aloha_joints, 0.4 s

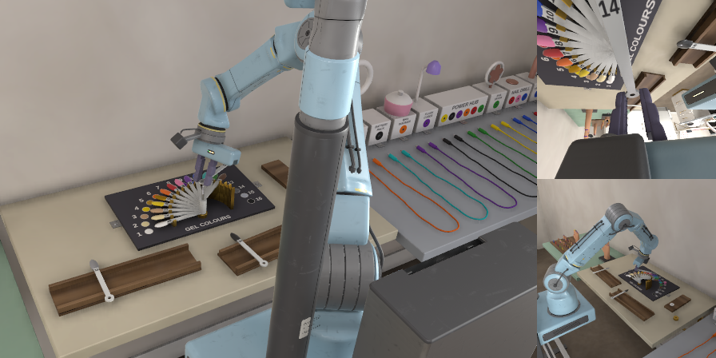R joints 31 44 37 101 -24 61 50, 544 3 926, -18 33 -93, -88 -47 1, 17. Torso joints 524. Base. Camera -444 513 1679, 68 -48 -56, -53 -84 8
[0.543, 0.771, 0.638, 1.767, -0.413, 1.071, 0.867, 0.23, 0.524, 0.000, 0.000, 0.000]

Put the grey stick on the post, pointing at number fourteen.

[0.536, 0.801, 0.614, 1.734, -0.404, 1.049, 0.889, 0.00, 0.524, 0.000, 0.000, 0.000]
